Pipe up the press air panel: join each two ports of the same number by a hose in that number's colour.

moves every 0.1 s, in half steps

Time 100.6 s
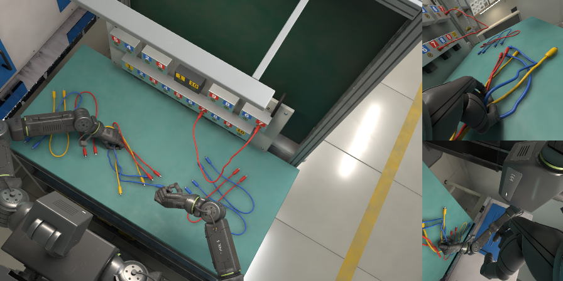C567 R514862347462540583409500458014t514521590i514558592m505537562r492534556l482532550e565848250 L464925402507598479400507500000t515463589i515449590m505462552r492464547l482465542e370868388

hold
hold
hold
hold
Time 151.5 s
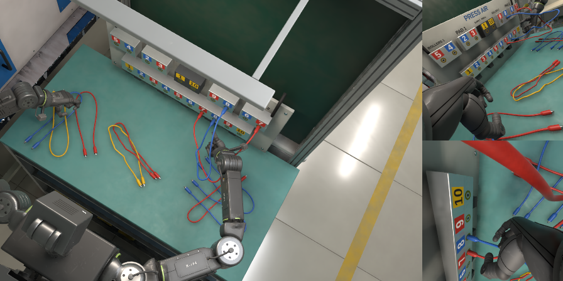C567 R557880403461514591515598491014t514521590i514558591m505536563r492534556l482533550e564850290 L427881421520597487419509442013t514480590i515445591m505463562r492466555l482467550e339841369

R496390415 L477554552497482503500t500499500i499497500m500500501r500500501
R485400403 L477554552497482503500i500498500r500500501
R471414389 L480554551497482503500
R451438375498500506500 L483552551500480503500
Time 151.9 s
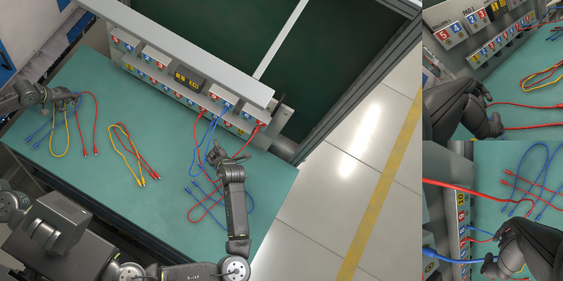C567 R555863388462514591515598491014t514521590i514558591m505536563r492534555l482533550e567843275 L423891430520597487426506433013t514479590i514442591m505463563r492466556l482467550e341841372

R433460368493502515500 L486550551500482503500
R421480376481508531500e497496429 L490548552500482503500e530494530
R417490394469512550500e493490434 L496548554499482504500e522494524
R422498419460516563500 L500546555499484504500e539496538
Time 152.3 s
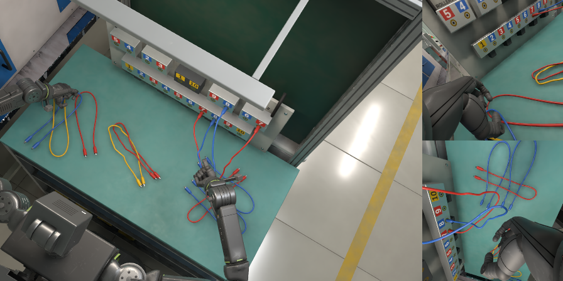C567 R543858367464516592500598482014t514521590i514558591m505536563r492534555l482533550e567841258 L421900439519597488433504426013t514479590i514442591m505463563r492466556l482467550e345841377

R429502438456520570500e495488481 L506546555497484503500e543500539
R435504453455520572500e498500493 L513540553499486502500
R438506461457522573500 L519538552500486503500
R440504465457520573500 L523534551500488503500e553506539
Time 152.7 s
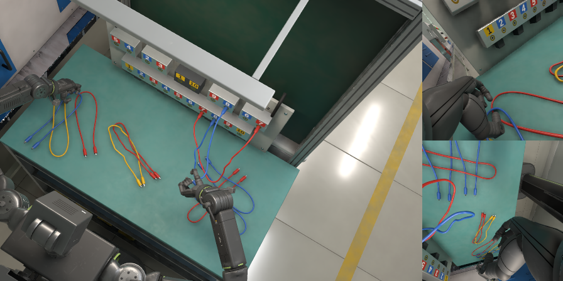C567 R532859358467525591458582462014t514521590i514558591m505536563r492534555l482533550e566840255 L423908449519598488440502420013t514479590i514442591m505463563r492466556l482467550e353842383

R442504467455520572500 L525532548500488503500e557504541
R443504468455520572500 L528530547500488500500
R445506469456522570500 L528532544500488503500
R446506471456522570500 L525528542500490500500
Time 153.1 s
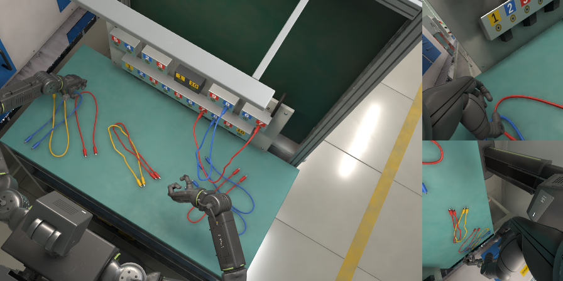C567 R522860352466534588425546453014t514521590i514558591m505536563r492534555l482533550e566842254 L428914457518598489445501416013t514479590i514442591m505463563r492466556l482467550e363843389

R449506470459520567500 L520522535502492501500
R457504474467516558500 L517516527502494501500
R467502480474512543500 L510512519502494501500
R479502488485508527500 L507506511
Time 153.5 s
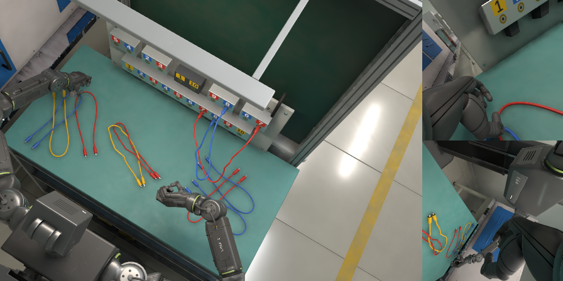C567 R514862348462540584410506457014t514521590i514558591m505536563r492534555l482533550e565844250 L431917463518598490449500414013t514479590i514442591m505463563r492466556l482467550e369846392

L503502503500498500500
hold
hold
hold
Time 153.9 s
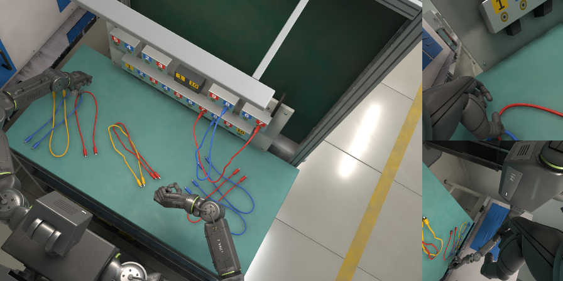C567 R513862347462540583409500458014t514521590i514558591m505536563r492534555l482533550e565844250 L431918464518598490450500414013t514479590i514442591m505463563r492466556l482467550e370846393

hold
hold
R503500497
hold
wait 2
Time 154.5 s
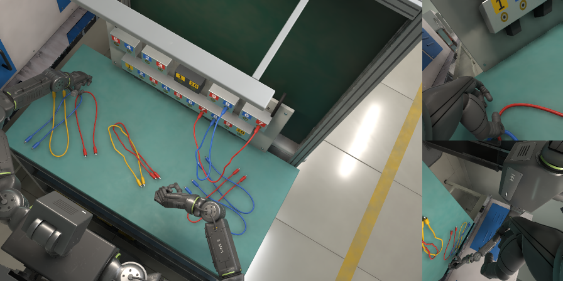C567 R514862347462540583409500458014t514521590i514558591m505536563r492534555l482533550e565844250 L431918464518598490450500414013t514479590i514442591m505463563r492466556l482467550e370846393

hold
L511510496500510500500
L522520495500520500500
L531532492500528500500
L529538493500526500500
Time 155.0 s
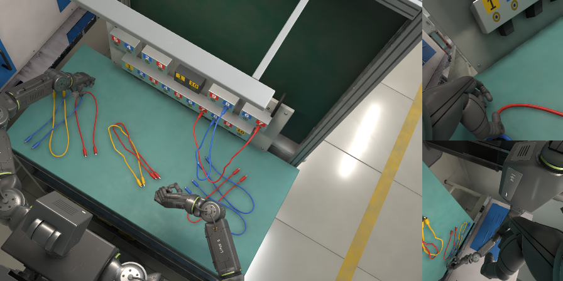C567 R514862347462540583409500458014t514521590i514558591m505536563r492534555l482533550e565844250 L434920463517598488442500419013t514479590i514442591m505463563r492466556l482467550e373850394

L521538494500518500500
L511534496
L503520497
hold
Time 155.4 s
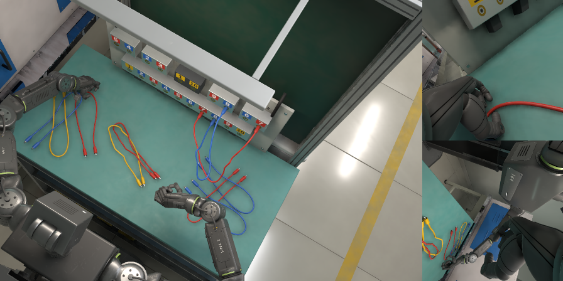C567 R514862347462540583409500458014t514521590i514558591m505536563r492534555l482533550e565844250 L437927463516598486436500424013t514479590i514443591m505463563r492466556l482467550e377855394

hold
hold
Lt501498501i500502501
Lt500496501i500504501
Li500504501
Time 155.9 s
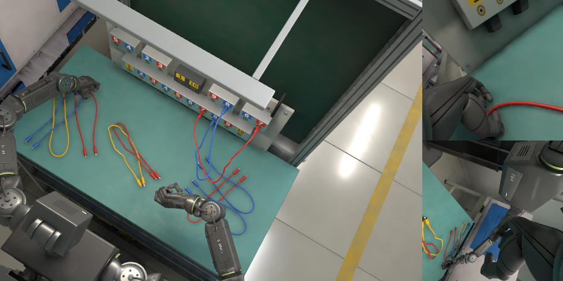C567 R514862347462540583409500458014t514521590i514558591m505536563r492534555l482533550e565844250 L437926463516598487436500423010t514476590i515445592m505463563r492466556l482467550e377855394

Lt500497500i500505500
Lt500498500i500505500
Lt500498500i500505500
Lt500498500i500505500
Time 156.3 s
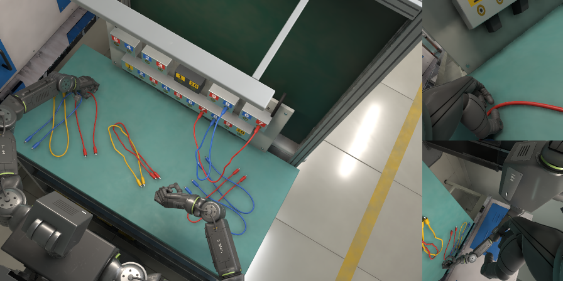C567 R514862347462540583409500458014t514521590i514558591m505536563r492534555l482533550e565844250 L437927463516598486436500423004t515474590i515450591m505463563r492466556l482467550e377855394

Lt500498500i501505500
Lt500497500i501505500
Li501504500
Lt500497501i500504500
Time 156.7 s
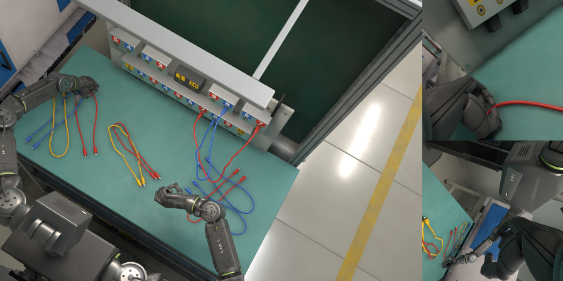C567 R514862347462540583409500458014t514521590i514558591m505536563r492534555l482533550e565844250 L437927463516598487436500423000t515471590i516455592m505463563r492466556l482467550e377855394

Lt500496501i500504500
Li500504499
Lt500500499i500501500
L498504499t501494497i502507496m500500499r500500499l500500499
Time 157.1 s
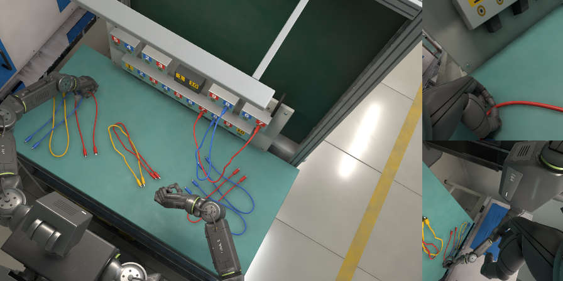C567 R514862347462540583409500458014t514521590i514558591m505536563r492534555l482533550e565844250 L437926463516598487436500423000t515471591i516456592m505463563r492466556l482467550e377855394

Lt502488494i503512492m500500497r500500497l500500498
Lt502484491i503515489
Lm500500497l500500498
Lm500500497r500500498l500500498
Li503514490r500500498
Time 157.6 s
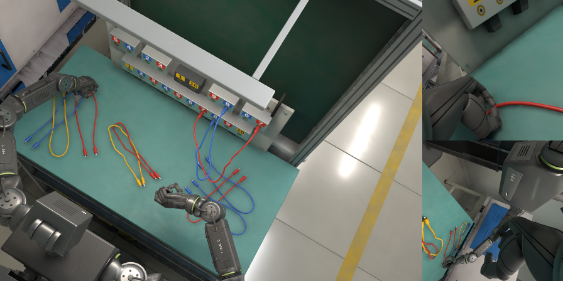C567 R514862347462540583409500458014t514521590i514558591m505536563r492534555l482533550e565844250 L437927462516598487436500423000t515471590i516457592m505463558r492466552l482467547e377855394

Lm500500497r500500498l501500498
Lr500500498
Lm500500497r500500498l500499498
Lr500500498l500500498
L498498499m500500498r500499498l500500498
L500482497m500499498l500499498
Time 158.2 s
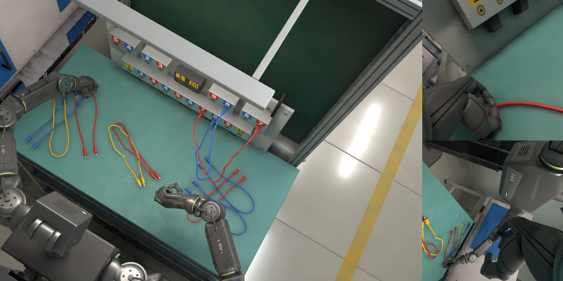C567 R514862347462540583409500458014t514521590i514558591m505536563r492534555l482533550e565844250 L437926462516598486436500423000t515471590i516457592m505463554r492466549l482466544e377855394

L498460493501502498500l500499499
L498428480503506497500t502486493i503513491r499499499e465456494
L495406462504510493500t501490496i502509495e443446484
R498498496 L495388444505514488500t501491496i502508495e427440472
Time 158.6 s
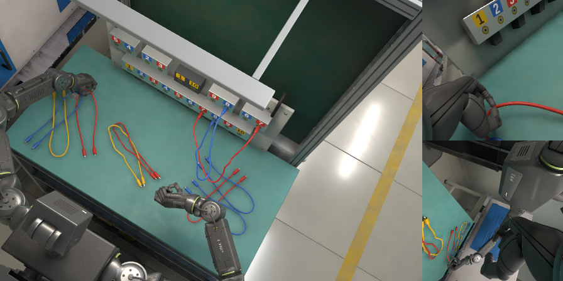C567 R514862347462540583409500458014t514521590i514558591m505536563r492534555l482533550e565844250 L437915459518598488433503426000t515471591i516457592m505462553r491465548l482465543e371849393

L495378431506516487500t501489495i502510494r500499499e419448466
L495372425506518487500t502488494i503511492
L495370422506520487500t502486493i503513491r500499499
L495370422504520485500t502485492i503514490
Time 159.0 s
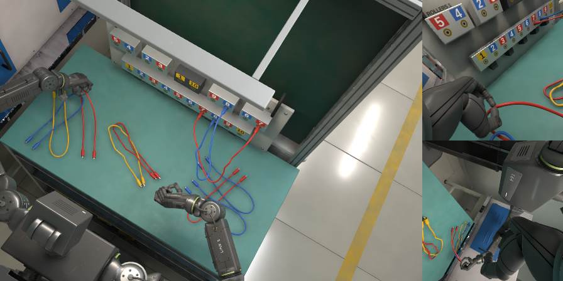C567 R514862347462540583409500458014t514521590i514558591m505536563r492534555l482533550e565844250 L436893447524597490426511433000t515470591i516457592m505462553r491464547l482465543e357841386

L496370421504520485500t502483490i504515488
L498370422504520485500
L502372420506522484500
L514376418507524482500
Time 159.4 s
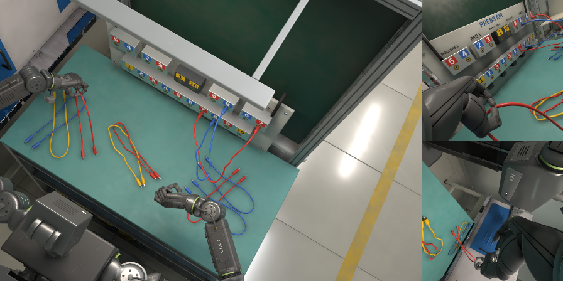C567 R514862347462540583409500458014t514521590i514558591m505536563r492534555l482533550e565844250 L436872434531595490420520443000t515470591i516457592m505462553r491464547l482465543e348838378

L528384414508526481500
L548396409510528479500
L565406408509532476500e506482502
L583420408511534475500
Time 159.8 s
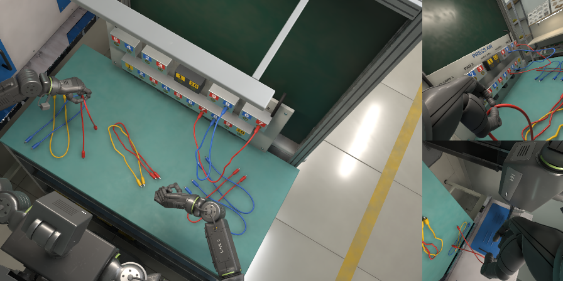C567 R514862347462540583409500458014t514521590i514558591m505536563r492534555l482533550e565844250 L445854419541591490415533458000t515470591i516457592m505462553r491464547l482465543e345837376

L593430408511534475500
L600438409512534473500
L600440409512534473500
L602442410512536473500
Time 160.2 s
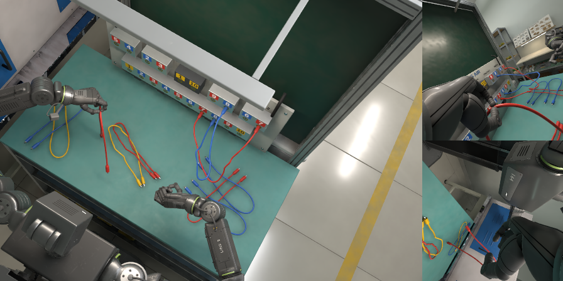C567 R514862347462540583409500458014t514521590i514558591m505536563r492534555l482533550e565844250 L462843404551585487415548478000t515470591i516457592m505462553r491464547l482465543e350834380

L602442410512536473500e565478544
L603442409512534473500e572478545
L602442410510534472500e578480544
L602442410510534472500
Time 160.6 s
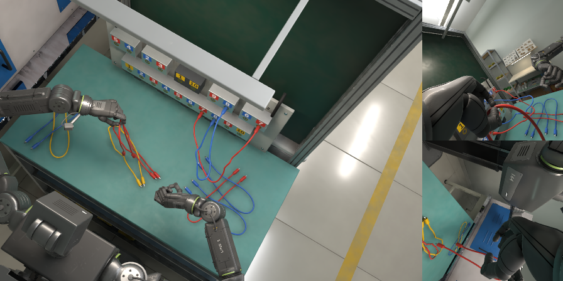C567 R514862347462540583409500458014t514521590i514558591m505536563r492534555l482533550e565844250 L480834389560578481421561499000t515470591i516457592m505462553r491464547l482465543e361830387

L599444413509534474500
L591448420509530476500
L581454429510526479500
L563462443507520482500
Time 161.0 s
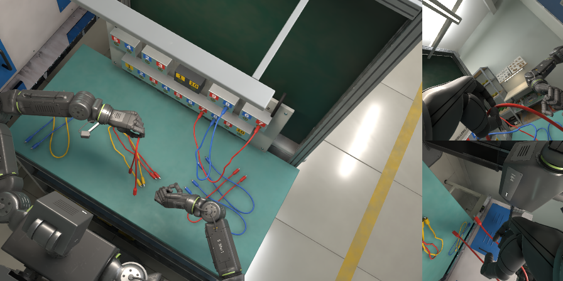C567 R514862347462540583409500458014t514521590i514558591m505536563r492534555l482533550e565844250 L495825375566571475431570517000t515470591i516457592m505462553r491464547l482465543e377829394

L545472456506516487500
L523484475e533500507
L507492488501504496500e516500503
L500498497e504502501
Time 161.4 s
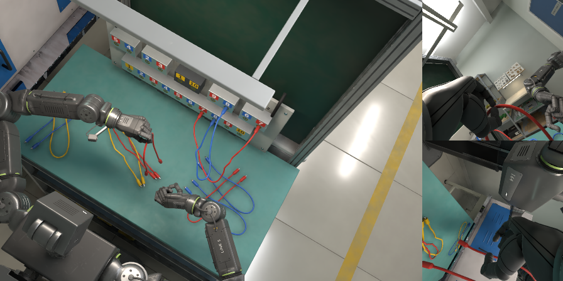C567 R514862347462540583409500458014t514521590i514558591m505536563r492534555l482533550e565844250 L500822371567568472435573522000t515470591i516457592m505462553r491464547l482465543e385829396

Le502504501
hold
hold
hold
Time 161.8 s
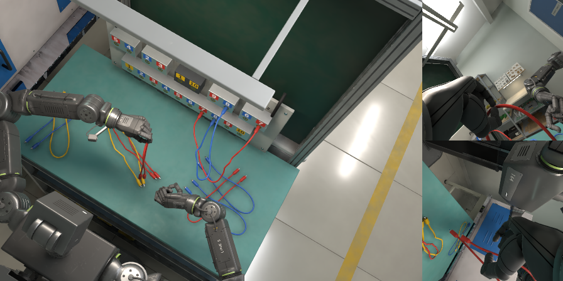C567 R514862347462540583409500458014t514521590i514558591m505536563r492534555l482533550e565844250 L500822371568568472435573521000t515470591i516457592m505462553r491464547l482465543e385829396

hold
L496500499
hold
hold
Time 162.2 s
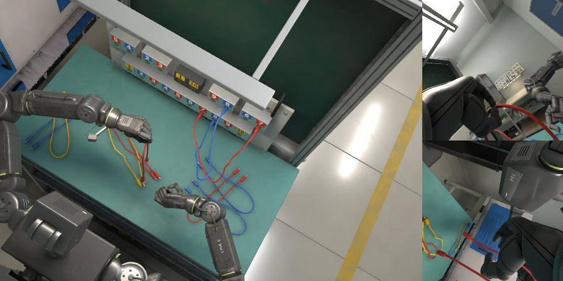C567 R514862347462540583409500458014t514521590i514558591m505536563r492534555l482533550e565844250 L500822371568568472435573521000t515470591i516457592m505462553r491464547l482465543e385829396

hold
hold
hold
hold
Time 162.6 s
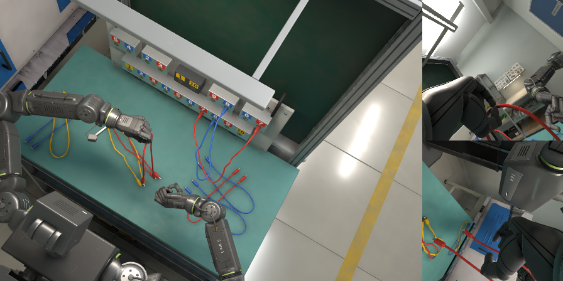C567 R514862347462540583409500458014t514521590i514558591m505536563r492534555l482533550e565844250 L500822371568568472435573521000t515470591i516457592m505462553r491464547l482465543e385829396

hold
hold
hold
hold
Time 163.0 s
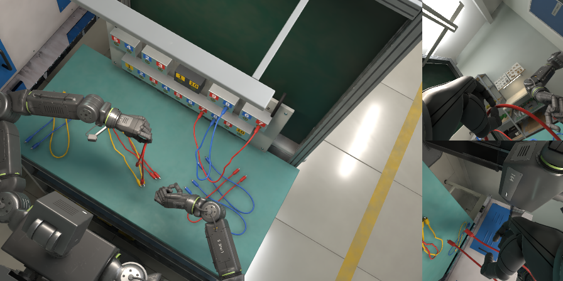C567 R514862347462540583409500458014t514521590i514558591m505536563r492534555l482533550e565844250 L500822371568568472435573521000t515470591i516457592m505462553r491464547l482465543e385829396

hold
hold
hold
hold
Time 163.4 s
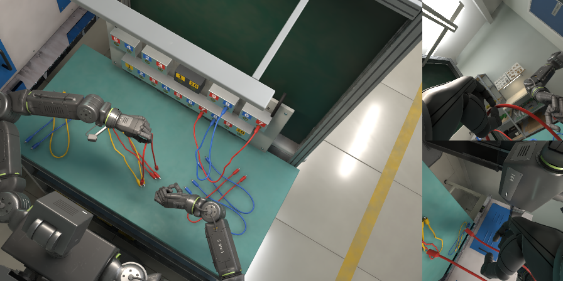C567 R514862347462540583409500458014t514521590i514558591m505536563r492534555l482533550e565844250 L500822371568568472435573521000t515470591i516457592m505462553r491464547l482465543e385829396

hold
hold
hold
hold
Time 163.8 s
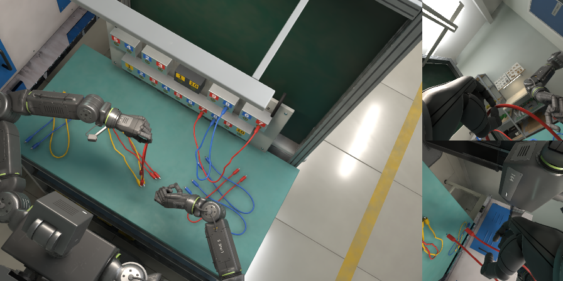C567 R514862347462540583409500458014t514521590i514558591m505536563r492534555l482533550e565844250 L500822371568568472435573521000t515470591i516457592m505462553r491464547l482465543e385829396

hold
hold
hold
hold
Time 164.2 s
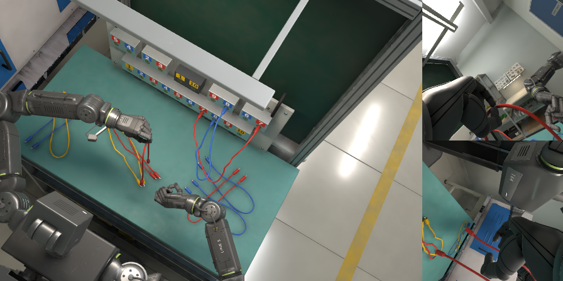C567 R514862347462540583409500458014t514521590i514558591m505536563r492534555l482533550e565844250 L500822371568568472435573521000t515470591i516457592m505462553r491464547l482465543e385829396

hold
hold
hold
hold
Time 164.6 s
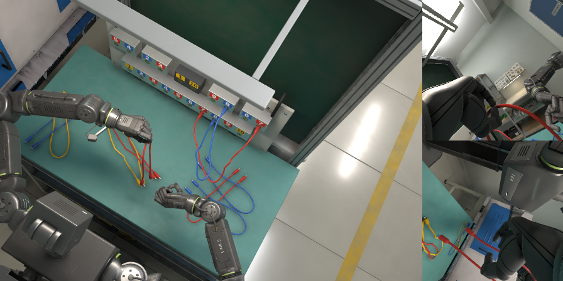C567 R514862347462540583409500458014t514521590i514558591m505536563r492534555l482533550e565844250 L500822371568568472435573521000t515470591i516457592m505462553r491464547l482465543e385829396

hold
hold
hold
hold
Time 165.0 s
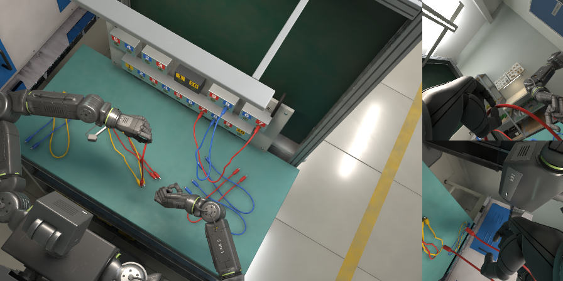C567 R514862347462540583409500458014t514521590i514558591m505536563r492534555l482533550e565844250 L500822371568568472435573521000t515470591i516457592m505462553r491464547l482465543e385829396

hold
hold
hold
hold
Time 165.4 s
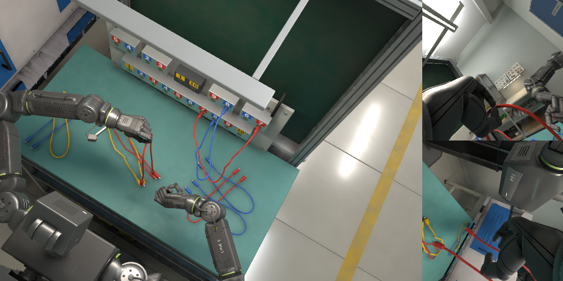C567 R514862347462540583409500458014t514521590i514558591m505536563r492534555l482533550e565844250 L500822371568568472435573521000t515470591i516457592m505462553r491464547l482465543e385829396

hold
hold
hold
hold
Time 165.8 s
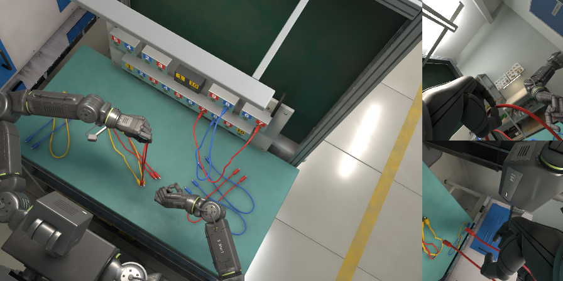C567 R514862347462540583409500458014t514521590i514558591m505536563r492534555l482533550e565844250 L500822371568568472435573521000t515470591i516457592m505462553r491464547l482465543e385829396

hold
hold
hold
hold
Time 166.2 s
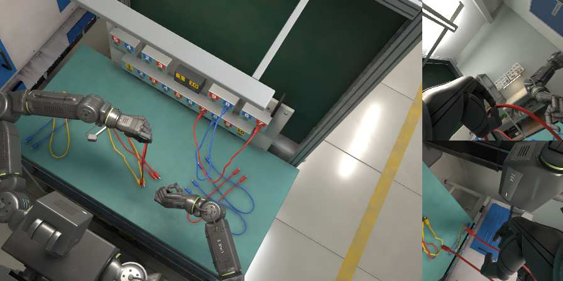C567 R514862347462540583409500458014t514521590i514558591m505536563r492534555l482533550e565844250 L500822371568568472435573521000t515470591i516457592m505462553r491464547l482465543e385829396

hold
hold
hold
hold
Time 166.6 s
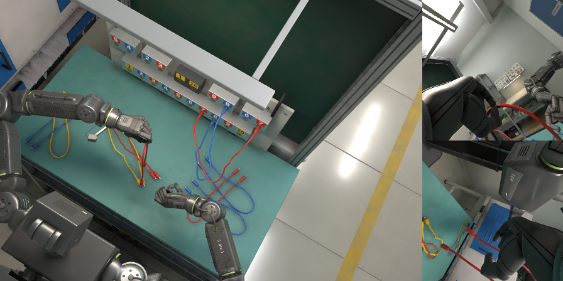C567 R514862347462540583409500458014t514521590i514558591m505536563r492534555l482533550e565844250 L500822371568568472435573521000t515470591i516457592m505462553r491464547l482465543e385829396

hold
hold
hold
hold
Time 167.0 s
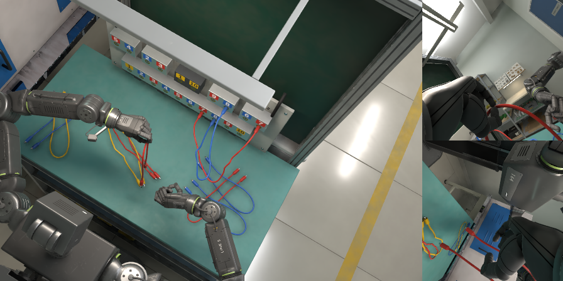C567 R514862347462540583409500458014t514521590i514558591m505536563r492534555l482533550e565844250 L500822371568568472435573521000t515470591i516457592m505462553r491464547l482465543e385829396

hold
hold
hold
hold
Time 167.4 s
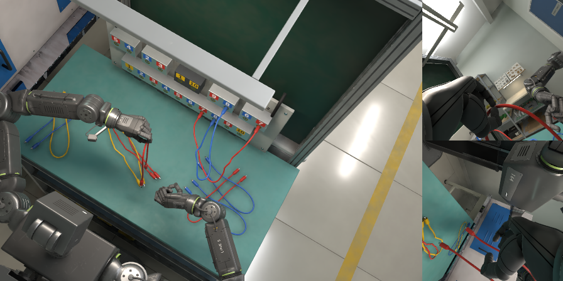C567 R514862347462540583409500458014t514521590i514558591m505536563r492534555l482533550e565844250 L500822371568568472435573521000t515470591i516457592m505462553r491464547l482465543e385829396

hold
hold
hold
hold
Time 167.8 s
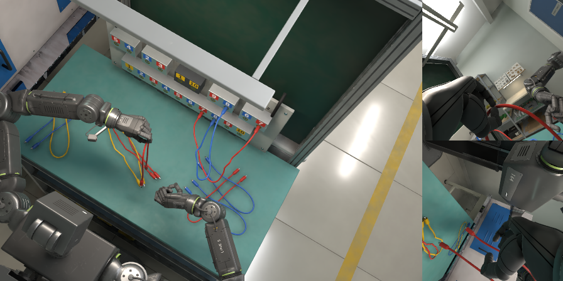C567 R514862347462540583409500458014t514521590i514558591m505536563r492534555l482533550e565844250 L500822371568568472435573521000t515470591i516457592m505462553r491464547l482465543e385829396

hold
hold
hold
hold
R488518514503494497500
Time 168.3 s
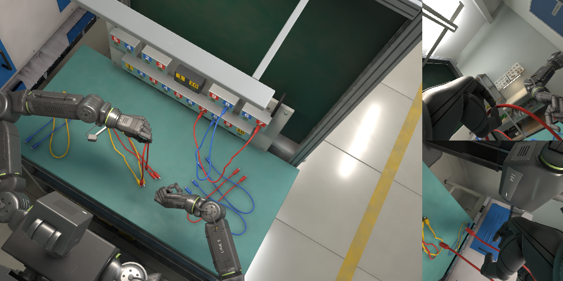C567 R514862347462540583409500458014t514521590i514558591m505536563r492534555l482533550e565844250 L500822371568568472435573521000t515470591i516457592m505462553r491464547l482465543e385829396

R479538532505488494500
R467564551508482491500
R463578563509480489500 L497498500
R458584569510478488500e505532606
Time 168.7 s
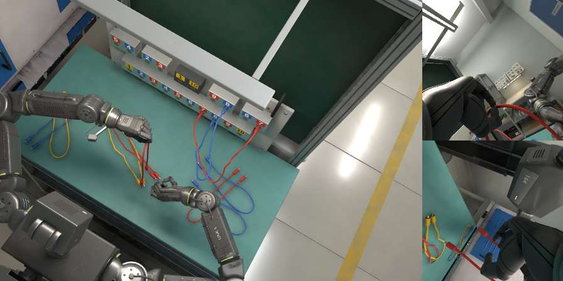C567 R509873356455538580414506449014t514521590i514558591m505536563r492534555l482533550e567848261 L500822371568568472435573521000t515470591i516457592m505462553r491464547l482465543e385829396

R458584569510478488500
R463572560510480488500
R469558547509484489500
R480536527
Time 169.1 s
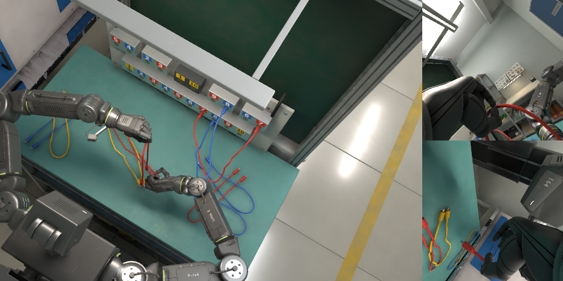C567 R502885366448537577422515440014t514521590i514558591m505536563r492534555l482533550e566853277 L500822371568568472435573521000t515470591i516457592m505462553r491464547l482465543e385829396

hold
hold
hold
hold
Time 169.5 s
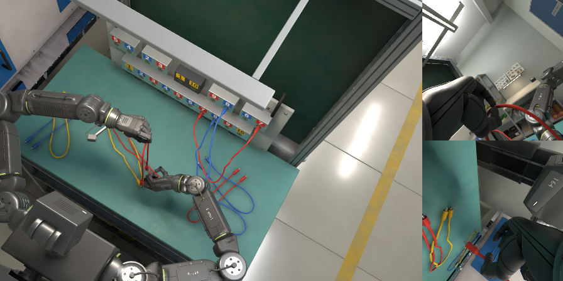C567 R502886367448537577422516439014t514521590i514558591m505536563r492534555l482533550e566854279 L500822371568568472435573521000t515470591i516457592m505462553r491464547l482465543e385829396

R486510517497500497500
R473520532
R463520544497500497500
R464514543
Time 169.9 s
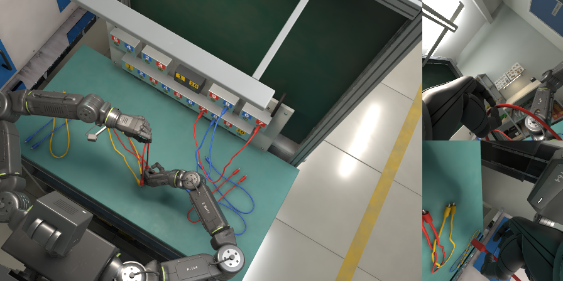C567 R498889373448539576422516439014t514521590i514558591m505536563r492534555l482533550e564856285 L500822371568568472435573521000t515470591i516457592m505462553r491464547l482465543e385829396

R474504528
R487500512
hold
hold
